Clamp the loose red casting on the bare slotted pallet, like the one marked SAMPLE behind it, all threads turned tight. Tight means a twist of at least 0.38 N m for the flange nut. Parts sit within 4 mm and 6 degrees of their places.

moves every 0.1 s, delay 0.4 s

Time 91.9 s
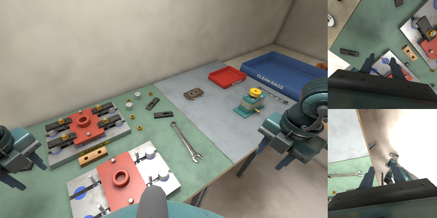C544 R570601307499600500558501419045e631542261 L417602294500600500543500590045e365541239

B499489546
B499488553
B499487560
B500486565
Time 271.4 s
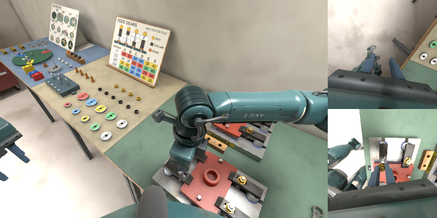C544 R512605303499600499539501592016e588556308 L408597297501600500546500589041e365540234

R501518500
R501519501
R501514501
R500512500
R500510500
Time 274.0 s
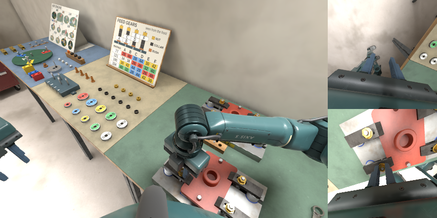C544 R512616304499600500563500422016e587572302 L407597297501600500546500589041e365540234

R500501500500554500500e501497501
R500501500500553500500
R500501500500553500500e501501500
R500501500500554500500e501500500
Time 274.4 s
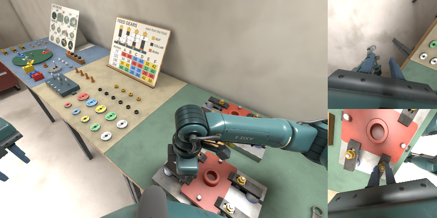C544 R512616304499600499490499401016e587573302 L407597297501600500546500589041e365540234

R500501500500554500500
R500501500500553500500e500499500
R500501500500553500500
R500501500500554500500e501498501
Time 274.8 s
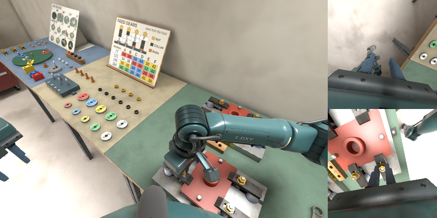C544 R512616304499600499423499437016e587573302 L407597297501600500546500589041e365540234

R500501500500554500500e500497501
R500501500500554500500
R501501500500553500500
R501501500500550499500
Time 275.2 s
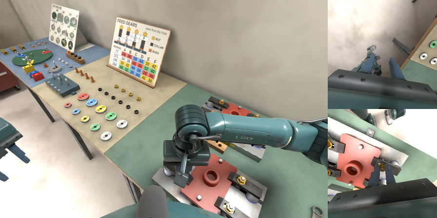C544 R512616304499600499400499510016e587573301 L407597297501600500546500589041e365540234

R500501500500532499500
hold
R501500500500502500500
hold
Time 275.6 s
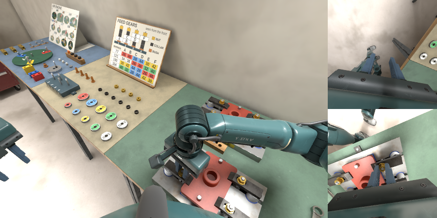C544 R512616304499600499436500577016e587575301 L407597297501600500546500589041e365540234

hold
R500500500500499499510
R500500500500494500509
R500500500500476500500
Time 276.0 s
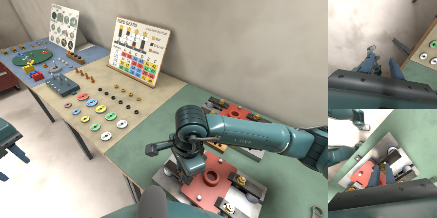C544 R512616304499600499461500592016e586577300 L407597297501600500546500589041e365540234

R500500500500457500500
R500500501500448500500
R500500501500446500500
R500500500500445500500
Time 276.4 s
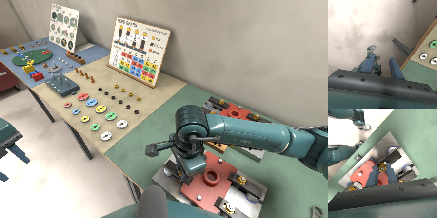C544 R512616304499600499460501591023e586577300 L407597297501600500546500589041e365540234

R500500500500444500500
R500500500500445500500
R500500500500445500500
R500500500500445501500
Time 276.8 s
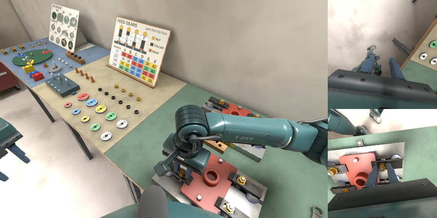C544 R512617304500600499410500543025e587572302 L407597297501600500546500589041e365540234

R500500500500445501500
R500500500500446500500
R500499500500446500500
R499500500500445500500
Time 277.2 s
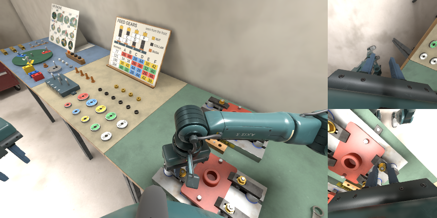C544 R512617304500600499407500464025e588567304 L407597297501600500546500589041e365540234

R500500500500444500500
R500500500500445500500
R500500500500445500500
R500500500500446500500
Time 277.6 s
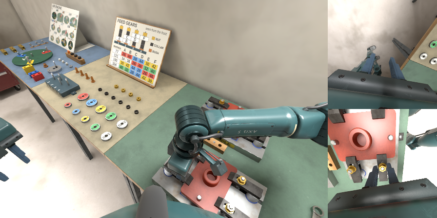C544 R512617304499600499460499408025e588563305 L407597297501600500546500589041e365540234

R500500500500445500500
R500500500500445500500e499487504
R500500500500445500500
R500499500500445500500
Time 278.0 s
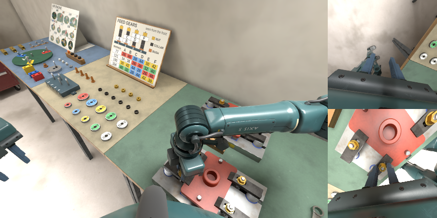C544 R512617304499600499539500408025e588558307 L407597297501600500546500589041e365540234

R500499500500445500500
R500500500500444500500
R499500500500445500500
R500500500500445500500
